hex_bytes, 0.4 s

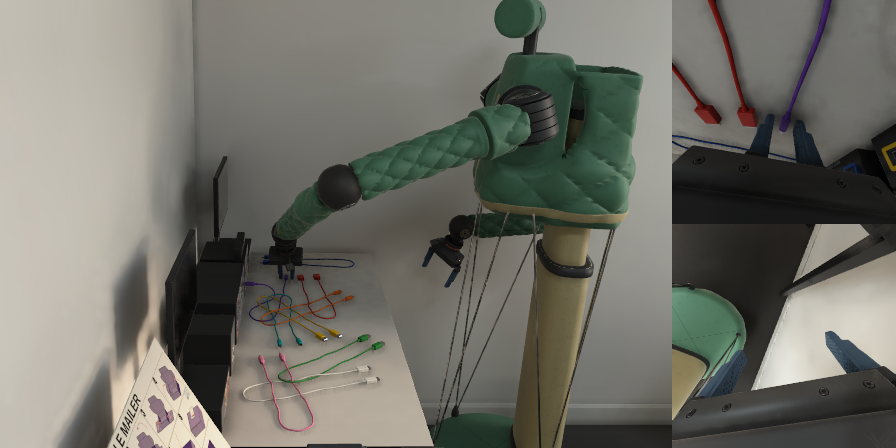R 405 894 2238, -31 93 19, -61 -34 72, 110. L -132 872 2116, 1 90 45, -100 0 1, 28. Base. Camera 889, 1 31 95, 100 -4 0

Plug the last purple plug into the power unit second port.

80080080080080080000080A80A8028068197FEFFF800800800
